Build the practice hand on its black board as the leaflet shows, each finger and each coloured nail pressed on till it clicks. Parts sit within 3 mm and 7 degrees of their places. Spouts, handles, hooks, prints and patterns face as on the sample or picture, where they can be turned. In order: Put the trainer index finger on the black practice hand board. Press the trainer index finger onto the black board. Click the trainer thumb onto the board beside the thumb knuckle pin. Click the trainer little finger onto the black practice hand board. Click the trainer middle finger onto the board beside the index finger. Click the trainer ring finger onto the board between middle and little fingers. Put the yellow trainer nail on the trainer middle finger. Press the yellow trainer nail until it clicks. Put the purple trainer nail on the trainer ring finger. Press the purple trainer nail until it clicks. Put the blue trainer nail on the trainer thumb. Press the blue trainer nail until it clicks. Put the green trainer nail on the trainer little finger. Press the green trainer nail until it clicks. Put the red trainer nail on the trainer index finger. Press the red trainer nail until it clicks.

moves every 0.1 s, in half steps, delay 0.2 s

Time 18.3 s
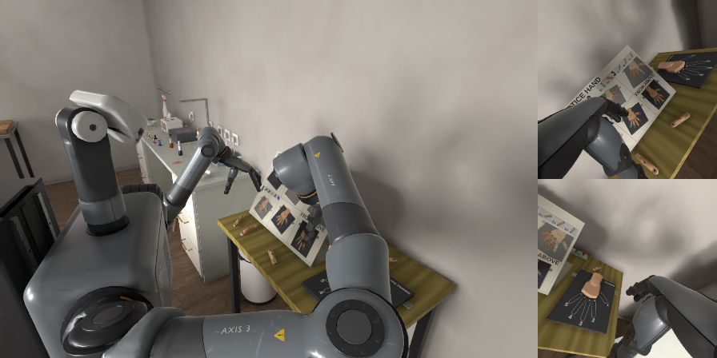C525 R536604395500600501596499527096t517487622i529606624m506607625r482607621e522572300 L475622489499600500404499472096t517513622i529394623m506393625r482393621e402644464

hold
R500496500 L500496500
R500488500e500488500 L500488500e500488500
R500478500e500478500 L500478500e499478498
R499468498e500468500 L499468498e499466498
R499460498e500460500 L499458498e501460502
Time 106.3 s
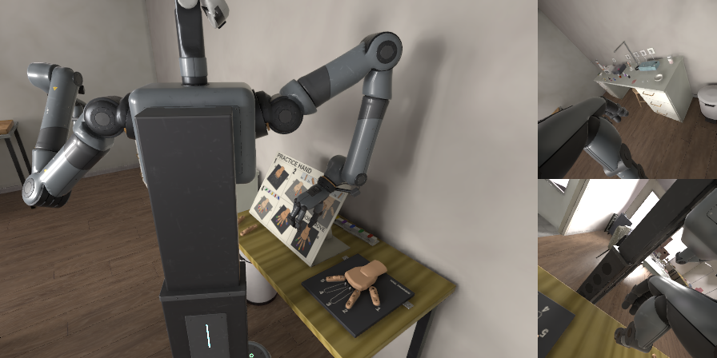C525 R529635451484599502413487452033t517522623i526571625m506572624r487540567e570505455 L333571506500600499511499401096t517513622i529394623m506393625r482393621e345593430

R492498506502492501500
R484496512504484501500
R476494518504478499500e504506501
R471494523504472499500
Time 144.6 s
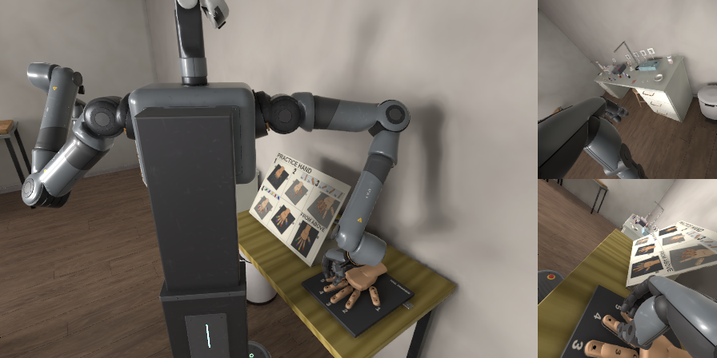C525 R552667427498600506464494593020t517529623i525565624m506565624r487540566e581547449 L333571506500600499511499401096t517513622i529394623m506393625r482393621e345593430

R525506522508500502500
R515506513
R507504506
hold
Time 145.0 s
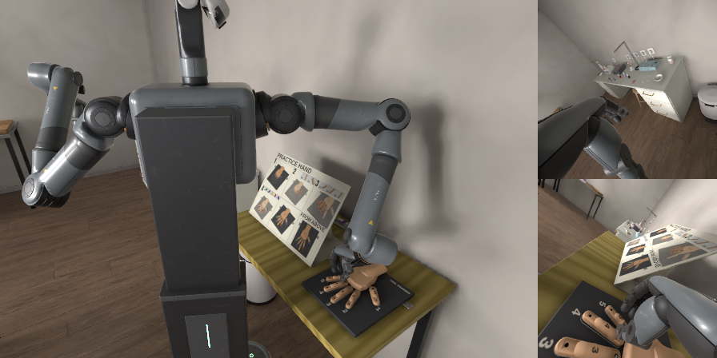C525 R558668433496599511464488593022t517528623i525566625m506565624r487540567e581547449 L333571506500600499511499401096t517513622i529394623m506393625r482393621e345593430

hold
hold
R497498497498500499500
R491496493496502499500
R479494486492504498500e500494506
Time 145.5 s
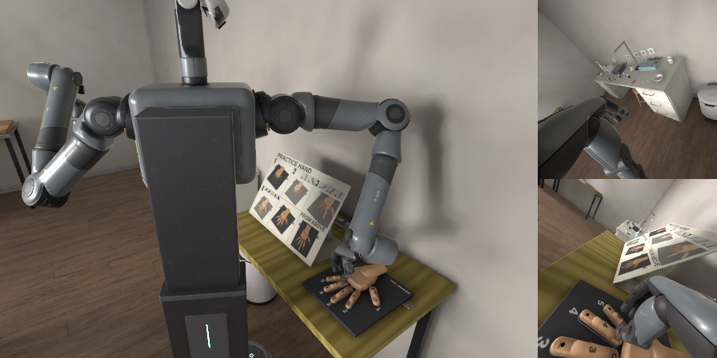C525 R558668433496599510464489593022t517528623i525566625m506565624r487540567e581547449 L333571506500600499511499401096t517513622i529394623m506393625r482393621e345593430

R465496476489504495500e500498506
R461500470487502494500e499506502
R463506469488502497500
R474518480492502498500
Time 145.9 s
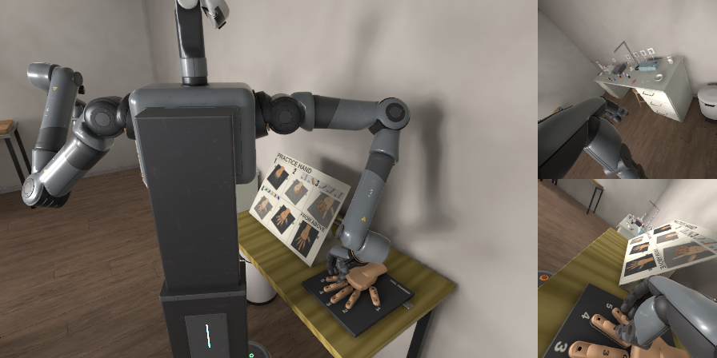C525 R552667428499600503466497594022t517528623i525566625m506565624r487540567e581547450 L333571506500600499511499401096t517513622i529394623m506393625r482393621e345593430

R485526487
R493524494
R499518498
R500510500
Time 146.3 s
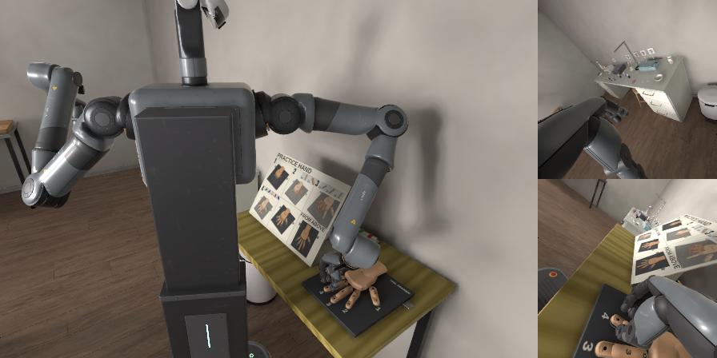C525 R548672424500600500467500594022t517528623i525566625m506565624r487540567e580553449 L333571506500600499511499401096t517513622i529394623m506393625r482393621e345593430

R500504500
hold
hold
R501500498500496500500t500502500i500497500m500498500
R501500496500494500500t500504499i500497499
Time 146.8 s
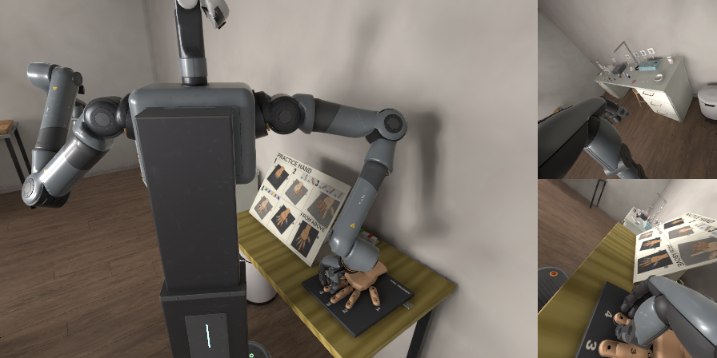C525 R548673424500600500467500594022t517528623i525566625m506565624r487540567e580554449 L333571506500600499511499401096t517513622i529394623m506393625r482393621e345593430

R503500497500494500500t500510498i500494499m500496499r500500498
R501500496500494500500t501516496i499492498m500493498r500500497
Rt500499500i500501500m500499500r500500501
R500500500500498500500t501500500i500499500m500499500r500501500
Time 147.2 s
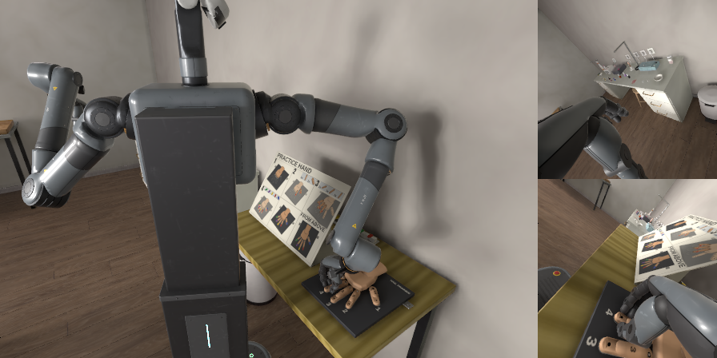C525 R548673424501600500463500593012t517534622i525562624m506562624r487540565e580554449 L333571506500600499511499401096t517513622i529394623m506393625r482393621e345593430

Rt500501499r500500498
Rt500502500
Rr500500498
Rt500501500i500499500r500500501
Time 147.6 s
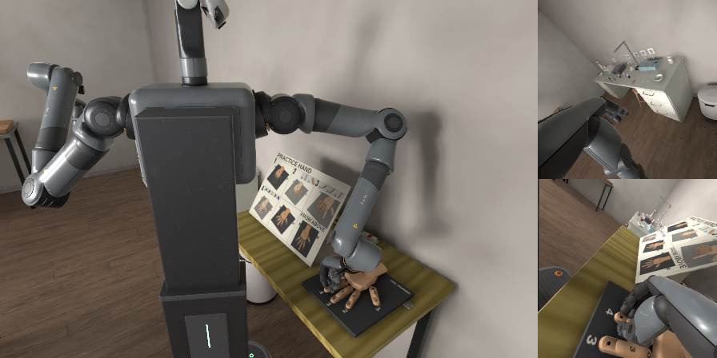C525 R548673424501600500462500593013t517533622i525562625m506562624r487540563e580554449 L333571506500600499511499401096t517513622i529394623m506393625r482393621e345593430

Rt500499500i500501500m500501500r500500503
Rt500498500i500502500m500502500
Rt500498500i500502500r500500501
hold
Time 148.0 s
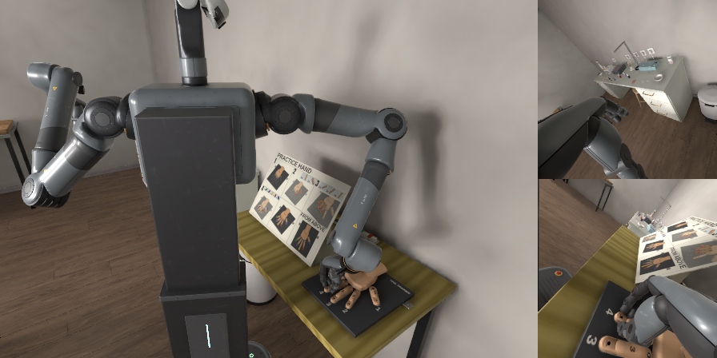C525 R548673424501600500462500593015t517532623i525563625m506563624r487540565e580554449 L333571506500600499511499401096t517513622i529394623m506393625r482393621e345593430

R500498500t500498500i500502500m500502500
R500492500r500500501
R500484500t500498501
R505478504502500501500t500498501
R510474509506500502500
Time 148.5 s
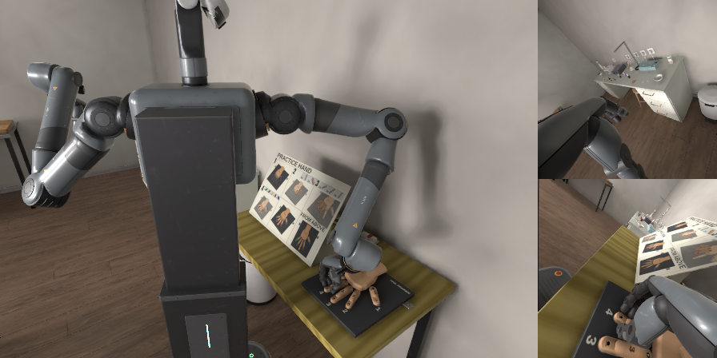C525 R548672424501600500462500593019t517530623i525565625m506565624r487540566e581552449 L333571506500600499511499401096t517513622i529394623m506393625r482393621e345593430

R520478518509500505500
R530488525511500505500
R537496531511500505500
R535502531511500505500
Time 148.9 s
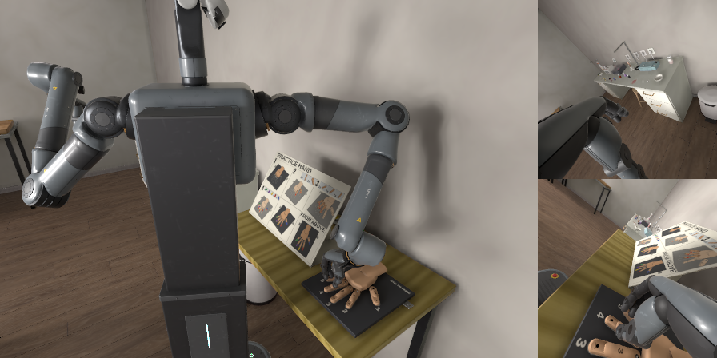C525 R551667427499600504462495592022t517528624i525566625m506566624r487540566e581547450 L333571506500600499511499401096t517513622i529394623m506393625r482393621e345593430

R526506524
R515506515504500501500
hold
hold
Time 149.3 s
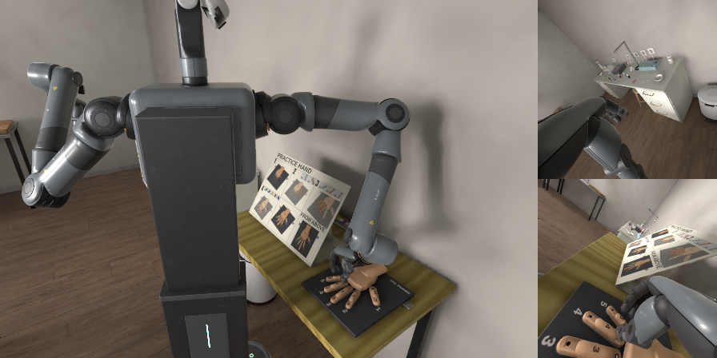C525 R558668433496599510462489592022t517528624i525566625m506566624r487540566e581547450 L333571506500600499511499401096t517513622i529394623m506393625r482393621e345593430

hold
R500500500
hold
R501502498
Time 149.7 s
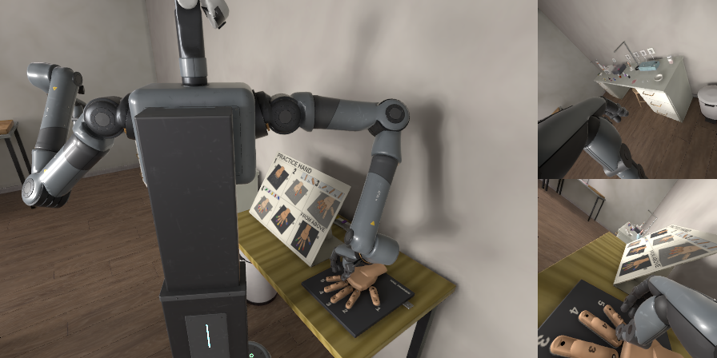C525 R558668433496599511462488592022t517528624i525566625m506566624r487540566e581548450 L333571506500600499511499401096t517513622i529394623m506393625r482393621e345593430

R499504498
R499506498
R501508498
R502512501
R500514500t500499500
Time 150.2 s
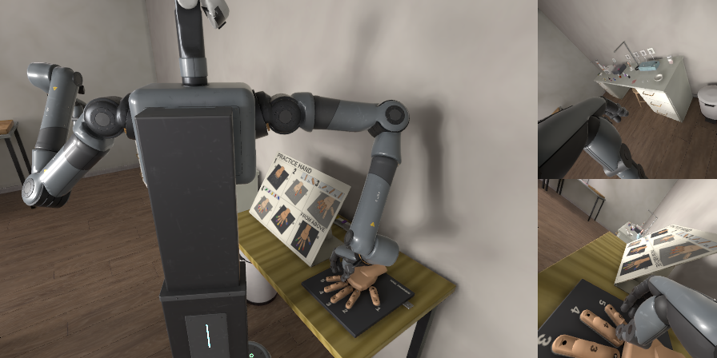C525 R558669433496599511462488592021t517528624i525566625m506566624r487540566e581549450 L333571506500600499511499401096t517513622i529394623m506393625r482393621e345593430

R500520500
R501524502t501497500
R501528504t501494501
R500530506t501492502
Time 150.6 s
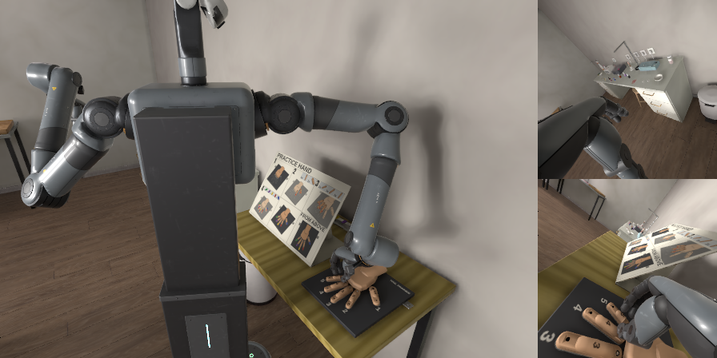C525 R558670431496599510462489592017t516532622i525566625m506566624r487540566e581549450 L333572506501600499511499401096t517513622i529394623m506393625r482393621e345593429

R498530508t501490503
Rt501488504
Rt501486505
Rt502485505
Rt502483505
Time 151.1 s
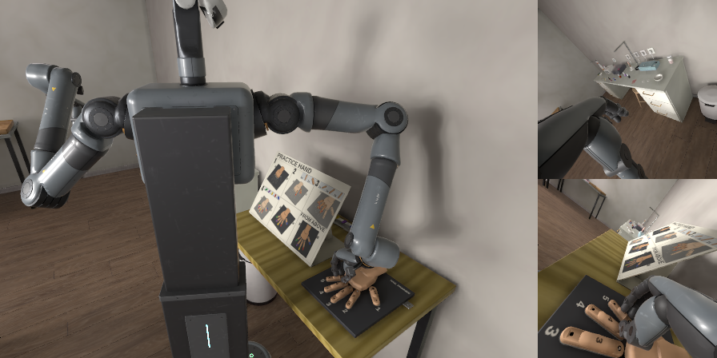C525 R558670431497600509462490592015t516535620i525566625m506566624r487540566e581550449 L332572506501600499511499401096t517513622i529394623m506393625r482393621e345593429

R497524510t502482505
R497516510t502480505
R498502508t502481504
R501484504t503482503
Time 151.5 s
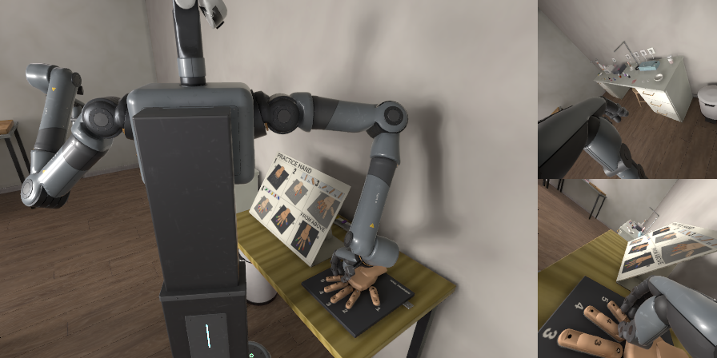C525 R558669432497599510462490592019t516531623i525566625m506566624r487540566e581549450 L332572506501600499511499401096t517513622i529394623m506393625r482393621e345593429

R501458502t500498500
R498440501t499509498
R496444501t498512498
R498454501
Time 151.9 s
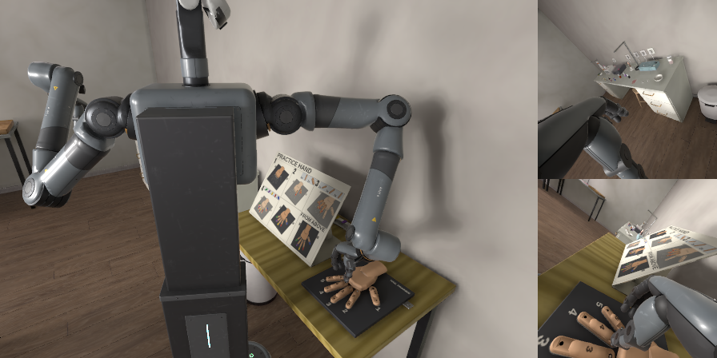C525 R558662433496599511462489592031t518518625i525566625m506566624r487540566e581541450 L334571506500600499511499401096t517513622i529394623m506393625r482393621e345593430

R501470502
R504484501
R502494501t500501500
hold
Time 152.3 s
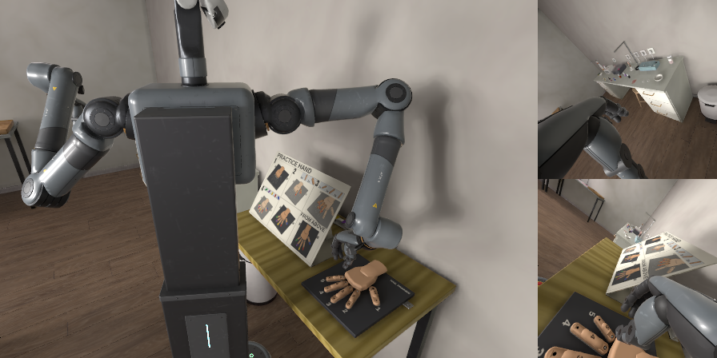C525 R558655433496599511462488592023t517526624i525566625m506566624r487540566e580534450 L333571506500600499511499401096t517513622i529394623m506393625r482393621e345593430

hold
hold
R500500500i500501500
Rt500496501i501506502m500497498
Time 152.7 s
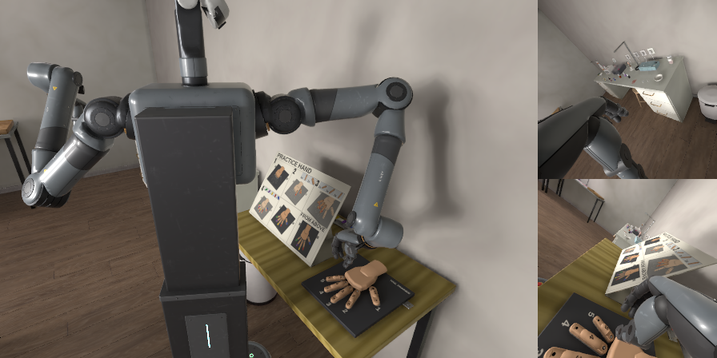C525 R558654433496599511462488592023t517527624i525566625m506566624r487540566e580534450 L333571506500600499511499401096t517513622i529394623m506393625r482393621e345593430

Rt500484502i502519503m500485487
Rt500471500i503529501m500478468
Rt501468498i503529498m500482457
Rt500474496i502522496m500492469
Rm500499485
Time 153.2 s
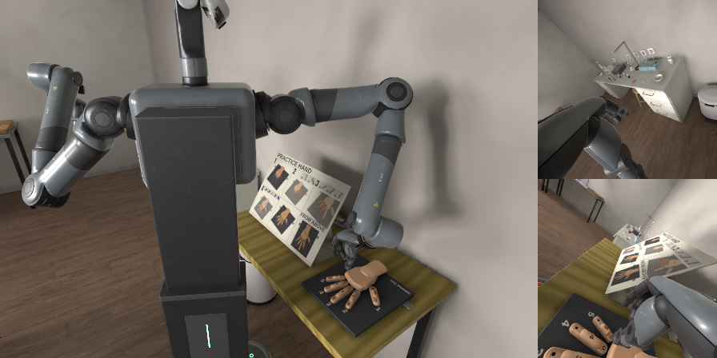C525 R558654433496599511462488592044t517507626i527589627m506546602r487540566e580534450 L333571506500600499511499401096t517513622i529394623m506393625r482393621e345593430

Rm500500495
Rm500501496
Rm500501496
hold
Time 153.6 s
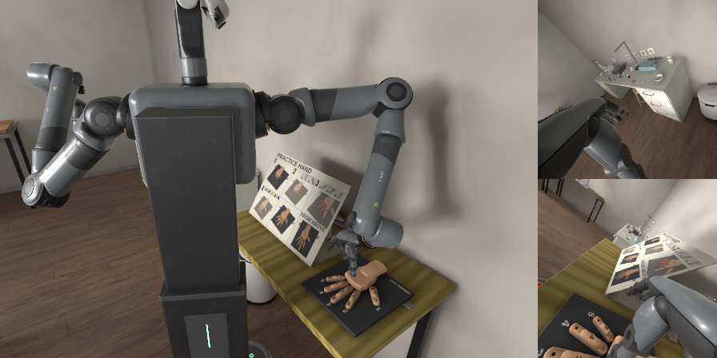C525 R558654433496599511462488592070t517488622i529605624m506543578r487540566e580534450 L333571506500600499511499401096t517513622i529394623m506393625r482393621e345593430

Rm500500499
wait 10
R507498506t500507502i499495501
R515496513t500514502i499488501
R526492524t500517499i498484499
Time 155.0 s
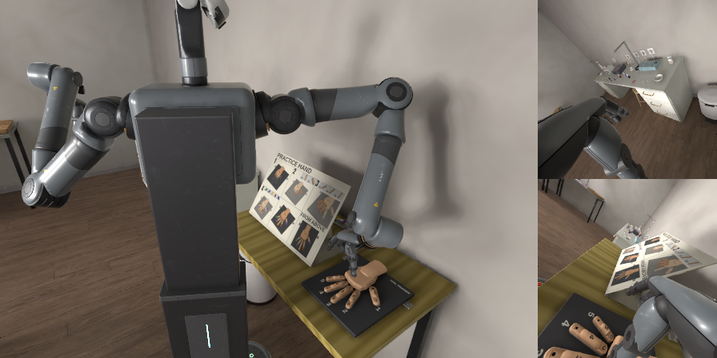C525 R558654433496599511462488592071t517487622i529605624m506544575r487540566e580533450 L333571506500600499511499401096t517513622i529394623m506393625r482393621e345593430

R535490537t500513496i499487496
R545486554500498500500t500510490i499488489
R551484569501498498500t500511486i499488486
R552482579499498498500t500511488i499490489
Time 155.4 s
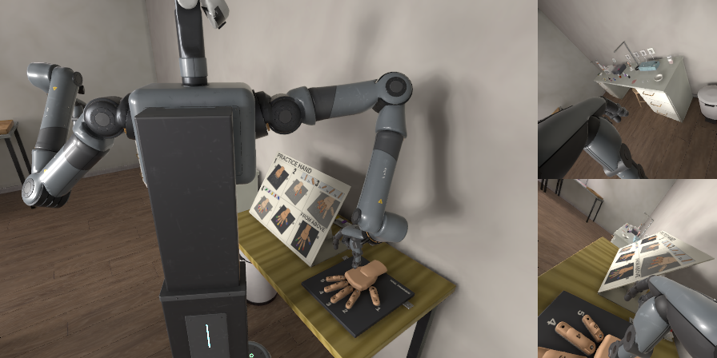C525 R564652439496599511462488592044t517506621i527587622m506544575r487540566e579527451 L333571506500600499511499401096t517513622i529394623m506393625r482393621e345593430

R548480586499498498500t500511493i499490494
R543478589499498498500t500510497i499491498
R536476591499498498500t500505499i499495499
R534476593499498496500i499495500
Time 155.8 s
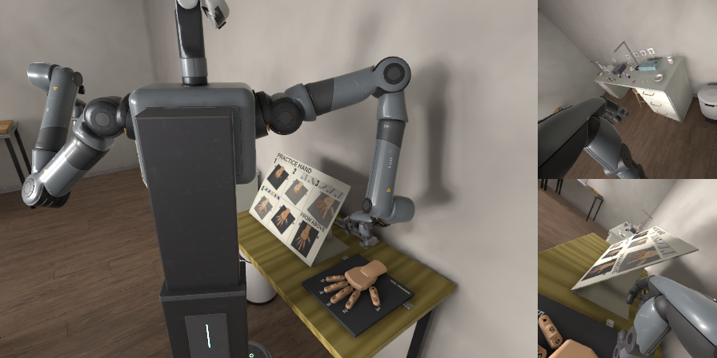C525 R575648457497599510460490591023t517519608i526573609m506544575r487540566e576518452 L333571506500600499511499401096t517513622i529394623m506393625r482393621e345593430

R531476594499498496500
R529476596499498496500t500501500e490478491
R525476596499498496500t500503500
R520478597497498495500t500502500
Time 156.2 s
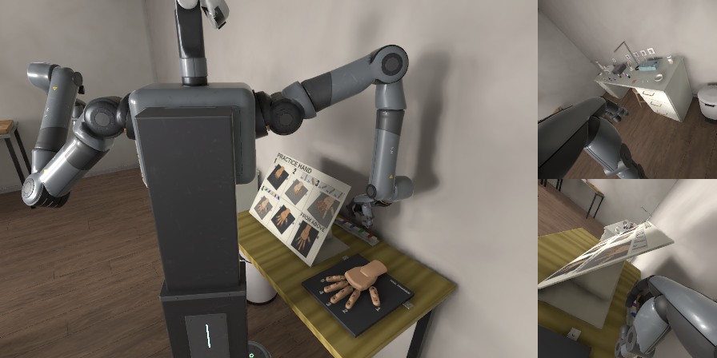C525 R583643478500600508459492591017t517523607i526567609m506544575r487540566e574511451 L333571506500600499511499401096t517513622i529394623m506393625r482393621e345593430

R517482594497498495500i500498499m500500499
R509492592500498494500t500501500i500501500m500500501
R503504586500496494500i500501500m500500501
R495518577499496496500m500500501
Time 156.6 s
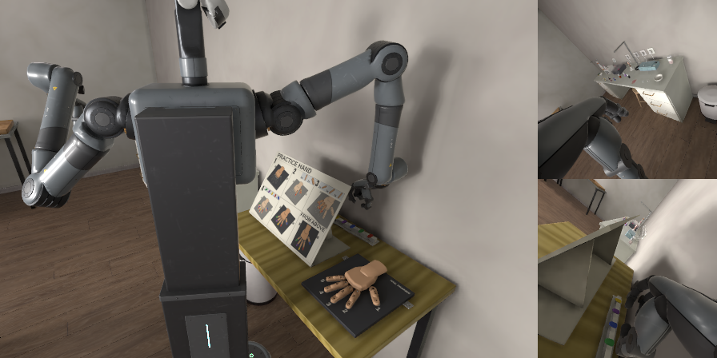C525 R587638499503600507457495590014t517525607i526566609m506544574r487540566e573511452 L333571506500600499511499401096t517513622i529394623m506393625r482393621e345593430

R491532568499498498500
R484552562499500498500
R479568559499498496500
R477576552
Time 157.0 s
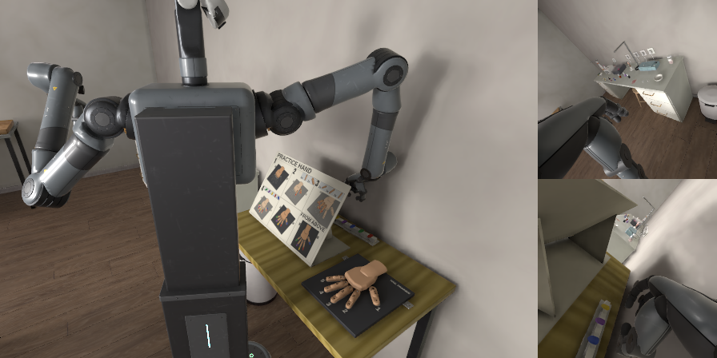C525 R586644515506600505455498589013t517526607i526567609m506544575r487540566e577520456 L333571506500600499511499401096t517513622i529394623m506393625r482393621e345593430

R477576543
R480566534
R485552523
R492536514
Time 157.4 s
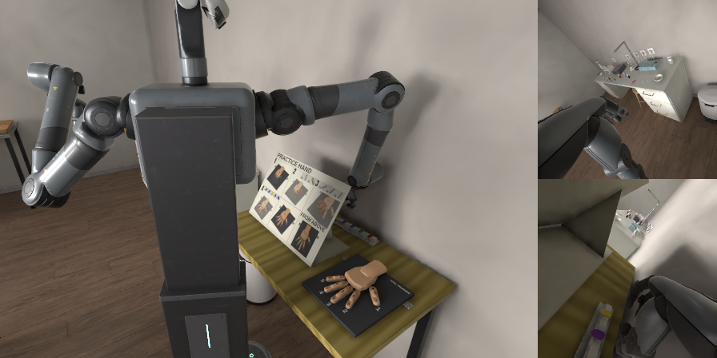C525 R581660526507600505454498589013t517526607i526567609m506544575r487540566e579536463 L333571506500600499511499401096t517513622i529394623m506393625r482393621e345593430

R493524509
R496512505
hold
hold
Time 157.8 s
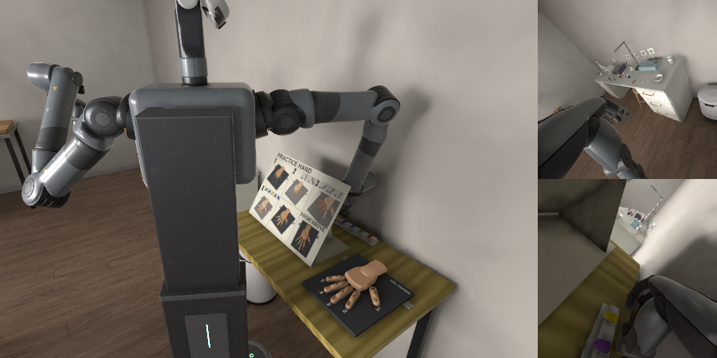C525 R579667529507600505455498589013t517526607i526567609m506544575r487540566e579542465 L333571506500600499511499401096t517513622i529394623m506393625r482393621e345593430

hold
R501502498500498500500
R497506497
R494508498500498500500
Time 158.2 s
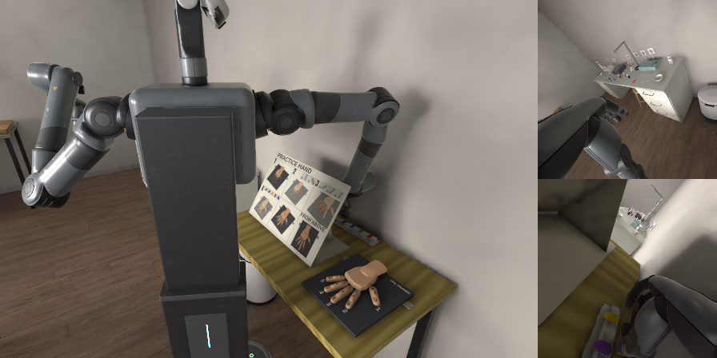C525 R579668529507600505454499589013t517526607i526567609m506544575r487540566e579542465 L333571506500600499511499401096t517513622i529394623m506393625r482393621e345593430

R496510499
R498510499500498500500
R498510499
R498510499
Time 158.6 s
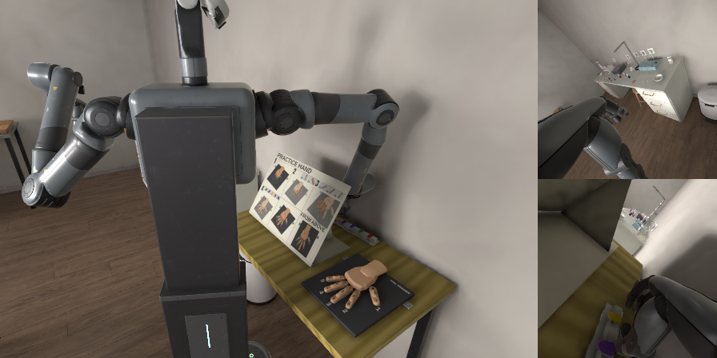C525 R578670528507600505453499588013t517526607i526567609m506544575r487540566e579544465 L333571506500600499511499401096t517513622i529394623m506393625r482393621e345593430

R498510499
R498510499
R500508500
R500508500
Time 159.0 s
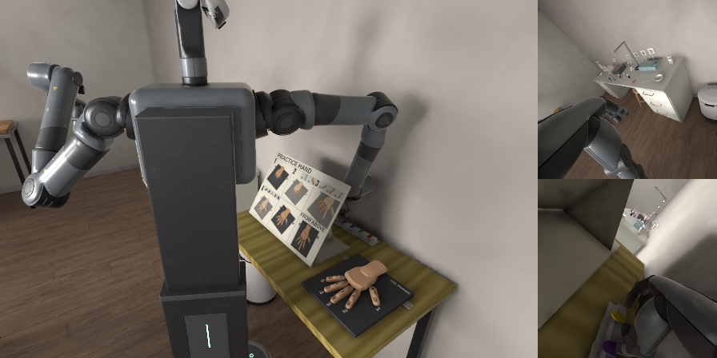C525 R577672528507600505453498588013t517526607i526567609m506544575r487540566e579546466 L333571506500600499511499401096t517513622i529394623m506393625r482393621e345593430

R500510500
R500510500
R500508500
R500508500
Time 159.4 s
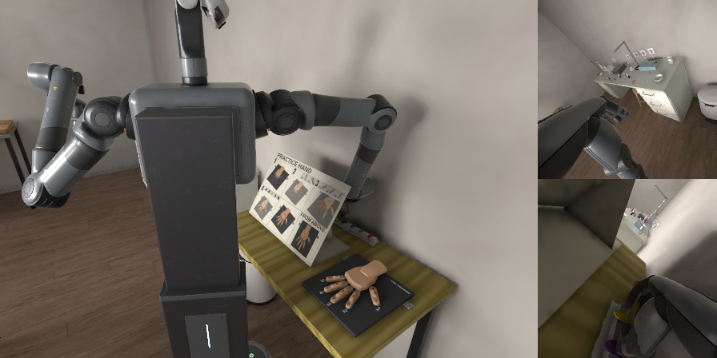C525 R577674528507600505453498588013t517526607i526567609m506544575r487540566e579548466 L333571506500600499511499401096t517513622i529394623m506393625r482393621e345593430

R500508500
R500500500
Ri500500501
hold
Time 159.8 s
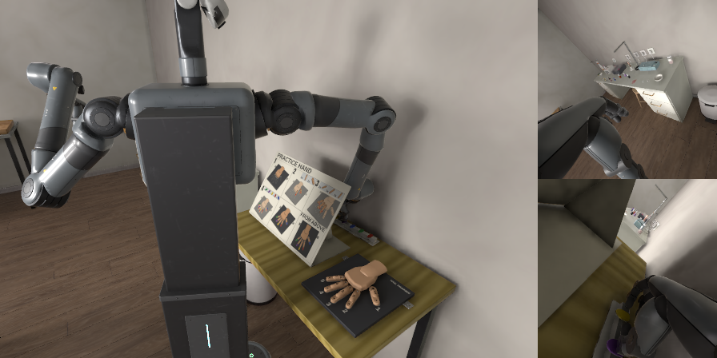C525 R577675528507600505453499588013t517526607i526567609m506544575r487540566e579548466 L333571506500600499511499401096t517513622i529394623m506393625r482393621e345593430

hold
R501500498
hold
Rt500503500i500497500
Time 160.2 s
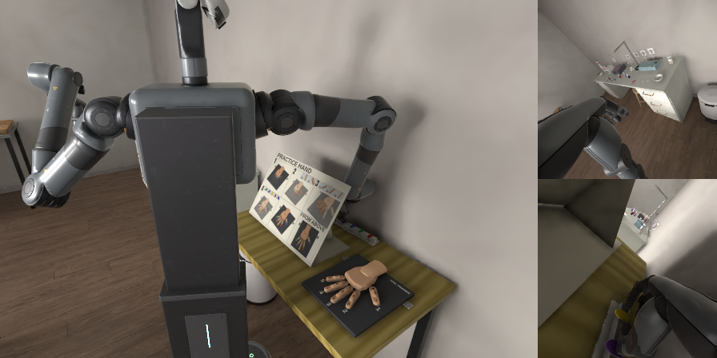C525 R577675529507600506453498588013t517526607i526566609m506544575r487540566e579548466 L333571506500600499511499401096t517513622i529394623m506393625r482393621e345593430

Rt500505500i499495500
hold
Ri499495500
Ri499495500
Rt500501500i499495500
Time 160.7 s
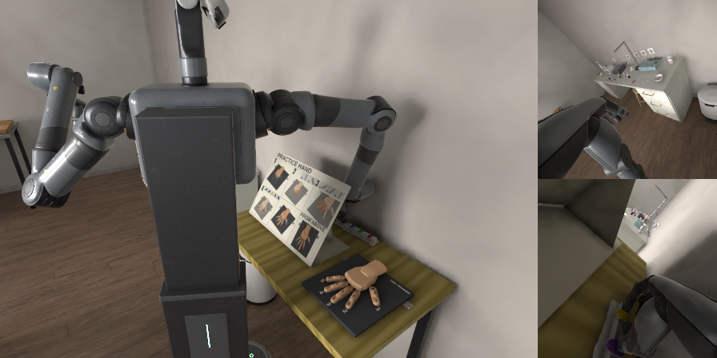C525 R577675529507600505453498588007t517530607i525562609m506544575r487540566e579548466 L333571506500600499511499401096t517513622i529394623m506393625r482393621e345593430

Rt500502500i499495500
Rt500503500i500501500
Rt501503499i500497498m500500498
Rm500500497r500500498
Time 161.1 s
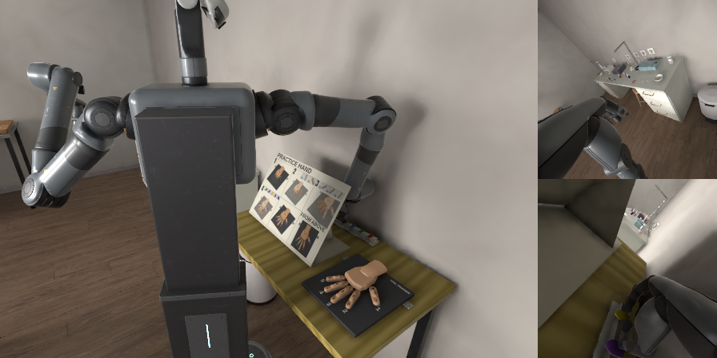C525 R577674529507600505453498588003t517531608i525557609m506544575r487540566e579548466 L333571506500600499511499401096t517513622i529394623m506393625r482393621e345593430

R500500500t501503499i500494498
R500492500m500500497r500500497
R502482499
R506468493t501504498
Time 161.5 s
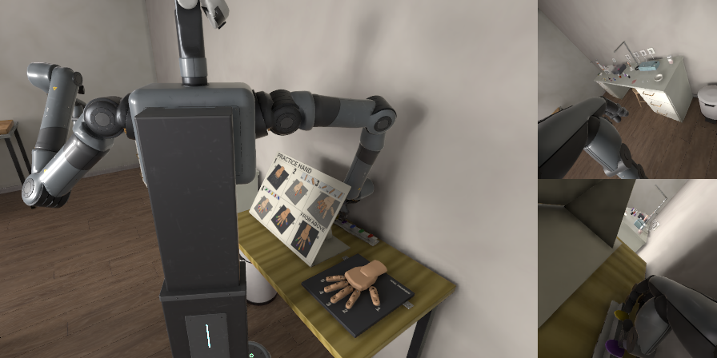C525 R577674528507600505453498588003t517532608i525557609m506544573r487540565e579547466 L333571506500600499511499401096t517513622i529394623m506393625r482393621e345593430

R510456488
R519444476t501507497i500494497m500500498r500501498
R529434465
R535426452t501508497i499492496m500500498
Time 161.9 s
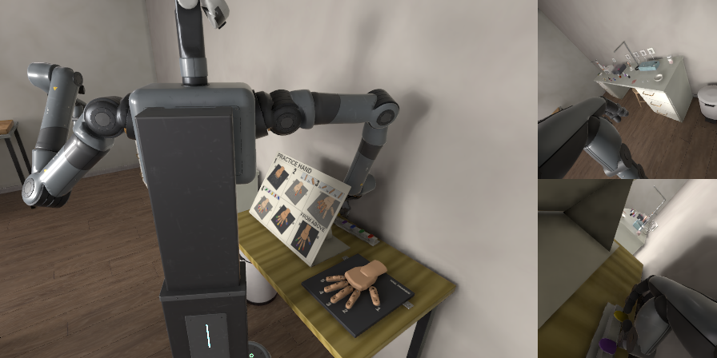C525 R579666527507600506453498588003t517531608i525556609m506544571r487540563e579539463 L333571506500600499511499401096t517513622i529394623m506393625r482393621e345593430

R536424440t501509496r500500499
R535430429
R534436424t502511495i499491494m500500498r500500498
R530446415
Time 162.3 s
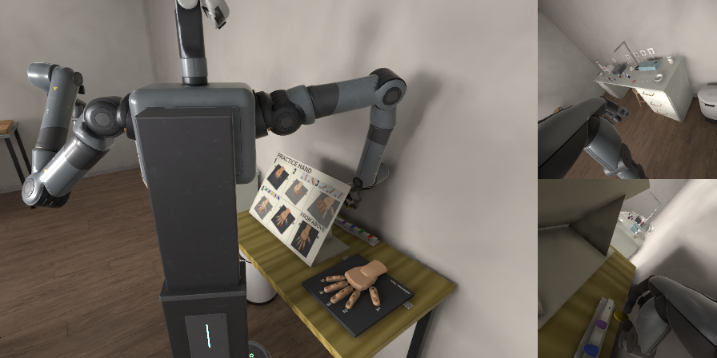C525 R587650515507600506453499588002t517531608i525556610m506544569r487541561e577522456 L333571506500600499511499401096t517513622i529394623m506393625r482393621e345593430

R526454408499502502500t502512495i499489494r500501498
R520464402
R512472399t502513494i499488493m500501499
R502480397
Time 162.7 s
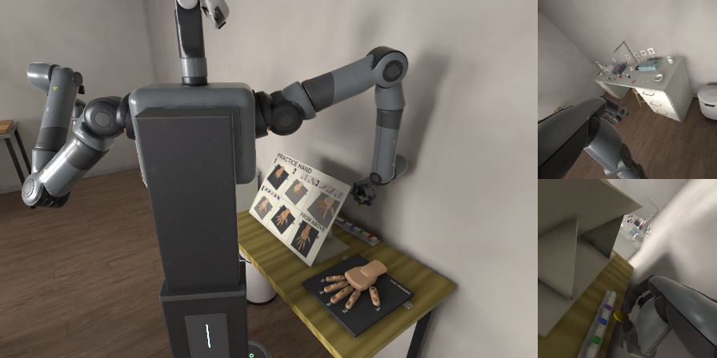C525 R593639496507600506453498588002t517531608i525556610m506544567r487542559e573510452 L333571506500600499511499401096t517513622i529394623m506393625r482393621e345593430

R494486396t503514493i499487492m500501498r500500499
R484494396500502500500
R475500397t503515492i499486491m500500498r500501498
R466504399
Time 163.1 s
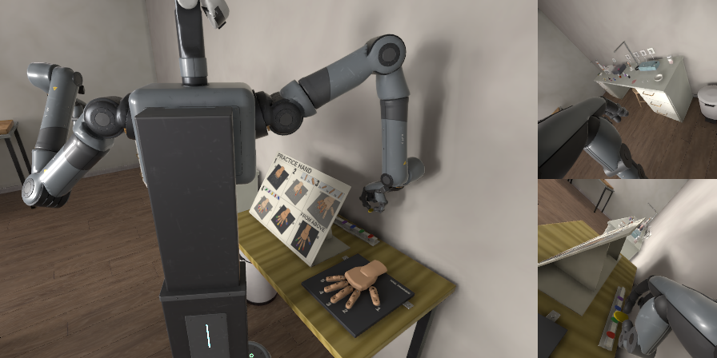C525 R593635473507600506453498588003t517531608i525556610m506545566r487542558e571506451 L333571506500600499511499401096t517513622i529394623m506393625r482393621e345593430

R457508403
R449512409
R444514413
R436518417500502500500
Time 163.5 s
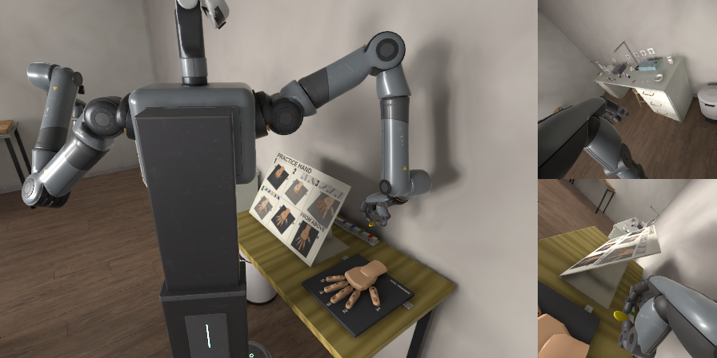C525 R585636451507600506454498589003t517531608i525556610m506545564r486543557e572508451 L333571506500600499511499401096t517513622i529394623m506393625r482393621e345593430

R433524421
R429530428
R428536432
R428544438498502501500
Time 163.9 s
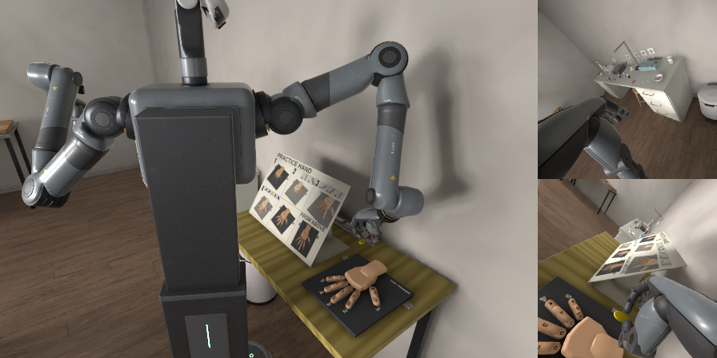C525 R571641433508600506455498589003t517531608i525556610m506545564r486543557e576517451 L333571506500600499511499401096t517513622i529394623m506393625r482393621e345593430

R432554445
R443566453e516596482
R455572460
R469568470
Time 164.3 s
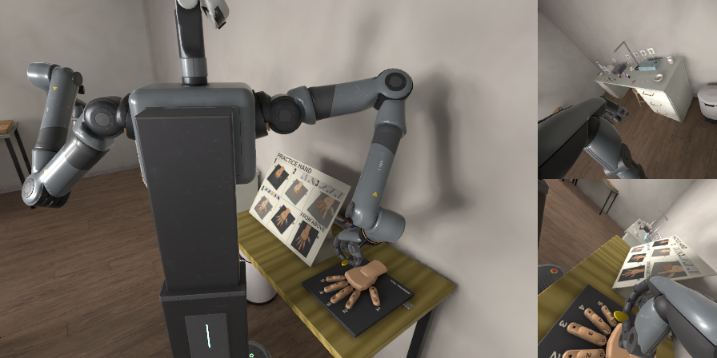C525 R556652421507600506455498590003t517531608i525556610m506545564r486543557e581537448 L333571506500600499511499401096t517513622i529394623m506393625r482393621e345593430

R483560481
R493544488
R497526495
R498512499
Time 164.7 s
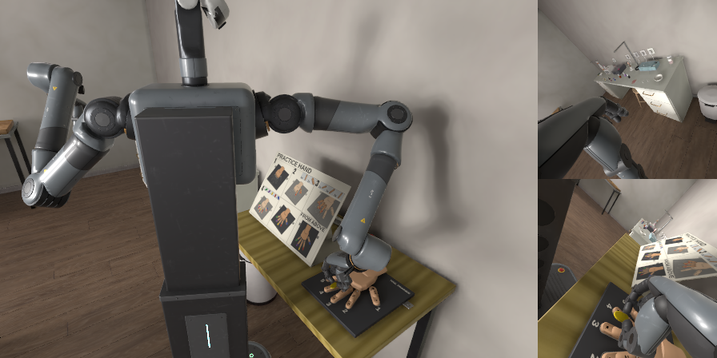C525 R550666415507600506455498589003t517531608i525556610m506545564r486543557e581552444 L333571506500600499511499401096t517513622i529394623m506393625r482393621e345593430

hold
hold
hold
R502502501500502500500
